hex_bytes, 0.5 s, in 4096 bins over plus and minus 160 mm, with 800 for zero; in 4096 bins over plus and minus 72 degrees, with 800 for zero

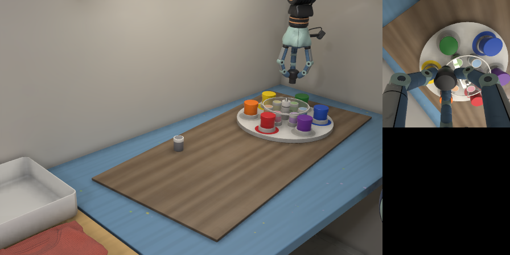R 332 476 1504, 0 100 1, -13 1 -99, 30, tips 0 -24 146, 20 11 146, -19 11 145. Base. Camera 628, 1 41 91, 100 -1 0

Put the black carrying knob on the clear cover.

735AFC8868067F6616E5B8007EE80480D8008007F280C80D800800800
